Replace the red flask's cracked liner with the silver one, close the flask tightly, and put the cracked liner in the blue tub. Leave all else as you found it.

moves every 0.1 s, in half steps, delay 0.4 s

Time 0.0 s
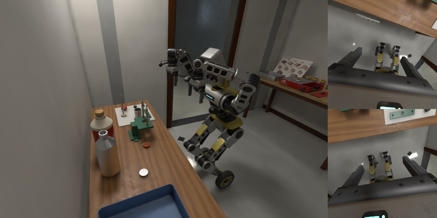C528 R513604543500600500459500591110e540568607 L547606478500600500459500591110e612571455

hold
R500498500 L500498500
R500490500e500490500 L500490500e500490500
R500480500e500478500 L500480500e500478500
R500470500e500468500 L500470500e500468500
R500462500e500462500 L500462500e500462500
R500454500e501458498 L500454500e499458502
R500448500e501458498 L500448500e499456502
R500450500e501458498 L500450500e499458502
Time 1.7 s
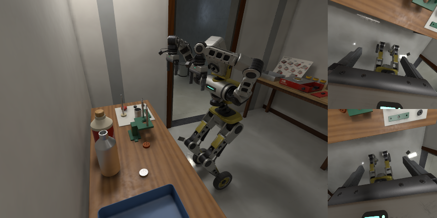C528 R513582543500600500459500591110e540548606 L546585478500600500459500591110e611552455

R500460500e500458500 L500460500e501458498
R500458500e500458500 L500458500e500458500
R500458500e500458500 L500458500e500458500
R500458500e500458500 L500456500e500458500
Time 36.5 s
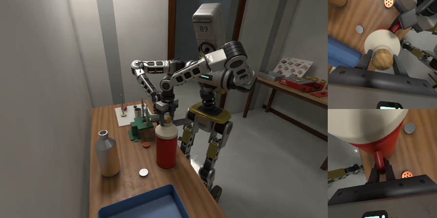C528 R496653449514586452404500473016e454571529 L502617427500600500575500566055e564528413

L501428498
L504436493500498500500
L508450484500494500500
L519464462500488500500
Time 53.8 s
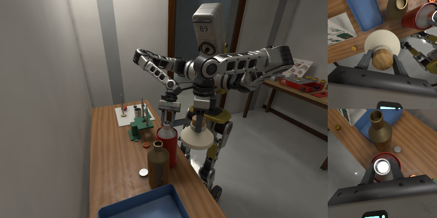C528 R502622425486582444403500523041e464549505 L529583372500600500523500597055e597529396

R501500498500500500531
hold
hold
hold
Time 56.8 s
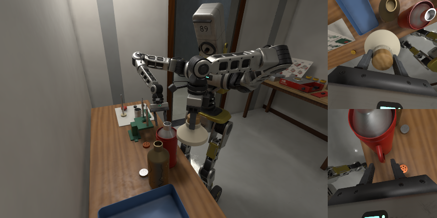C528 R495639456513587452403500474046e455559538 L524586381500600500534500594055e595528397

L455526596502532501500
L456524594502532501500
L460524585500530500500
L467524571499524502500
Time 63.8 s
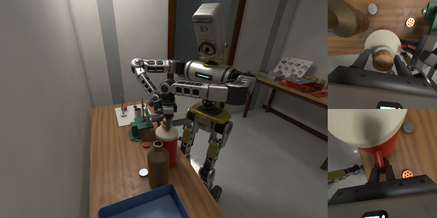C528 R497652449512586451403500475016e454568527 L502621428500600500493500600069e567561394

L500500500503404499500
L499500502503394499500
L500500500500390500500e501486503
L500500500500390500500
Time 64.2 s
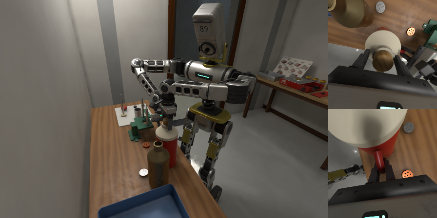C528 R497652449512586451403500475016e454568527 L502621427500600500459500591069e567560395

L500500500501390498500
L500500500501390498500
L500500500500390500500e500482504
L500500500500390500500
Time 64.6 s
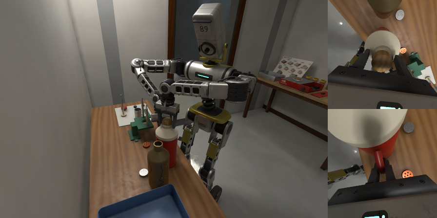C528 R497652449512586451403500475016e454568527 L502621428500600500407500536069e567558395

L500500500500390500500
L500502500501390498500
L500502500501390498500
L498500499500390500500e499482506
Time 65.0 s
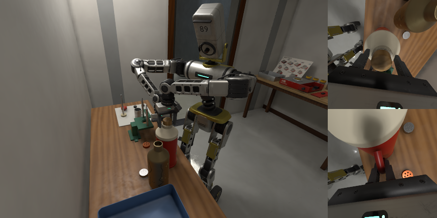C528 R497652449512586451403500475016e454568527 L502621428500600500409500458069e566555396

L500498500500390500500
L502500501500390500500
L500500500500390500500
L500500500501388498500e497480510
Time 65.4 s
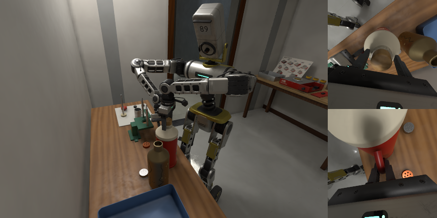C528 R497652449512586451403500475016e454568527 L502621428500600500468500405069e566552397

L498500499501388498500
L499500502500392500500
L500500500500402500500
L500500500501416498500
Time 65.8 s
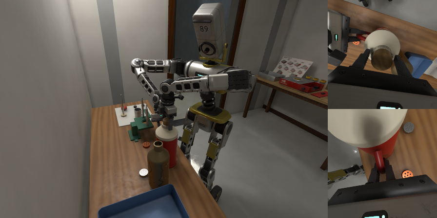C528 R497652449512586451403500475016e454568527 L502621428500600500547500412069e566549398

L498500499500436500500
L500500500500456500500
L502500501500476500500
L500500500
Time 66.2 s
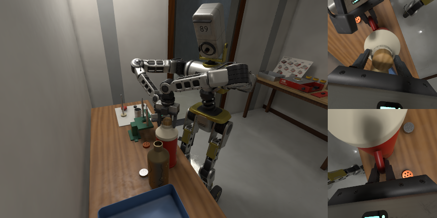C528 R497652449512586451403500475016e454568527 L502621428500600500595500468069e566545400

hold
L500500500500502500460
L500500500500502500460e498494504
L500500500500500500460
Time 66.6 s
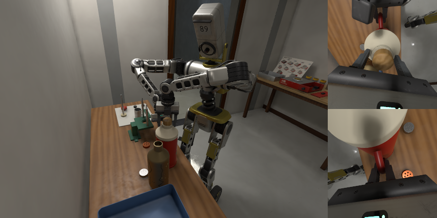C528 R497652449512586451403500475016e454568527 L502621428500600500600500496069e566543401

L500500500500500500490
L500500500500500500490
L500500500500500500490
hold
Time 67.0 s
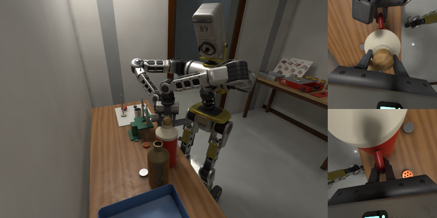C528 R497652449512586451403500475016e454568527 L502621428500600500600500495056e566542401

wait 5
L500500500500520500500
L500500500500542500500
L500500500500564500500
L500500500500582500500
L502500501500598500500
L502502501499606502500
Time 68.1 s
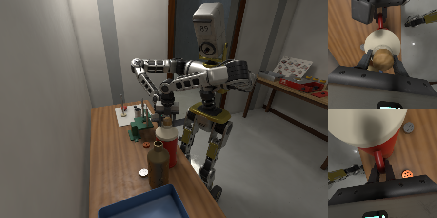C528 R497652449512586451403500475016e454568527 L502621428500600500600500490056e565542401

L503502499499610502500
L501502498500612500500
L501502498500614500500e500514496
R500502500 L501502498500614500500
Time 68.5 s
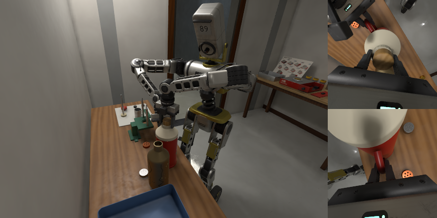C528 R497652449512586451403500475016e454568527 L502621428500600500578500437056e566546399

L503502499499612502500
L502502496499612502500
L502502496499612502500
L502502496499612502500
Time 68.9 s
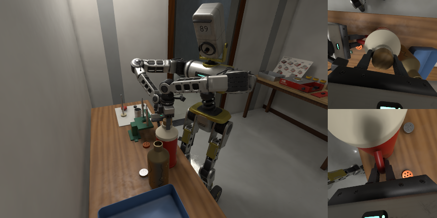C528 R497652449512587451403500475016e454568527 L502621428500600500507500400056e566550398

L502502496499612502500
L500502496499614502500e502508496
L500502496499614502500
L499502497499610502500
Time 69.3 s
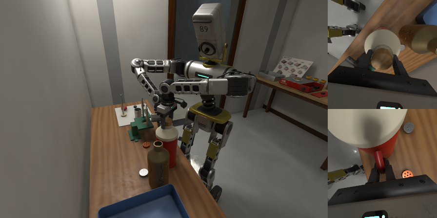C528 R497652449512587451403500475016e454568527 L502621428500600501431500427056e566554396

L499502497499598502500
L500502496499586502500
L500502496501572503500
L500502496501560503500
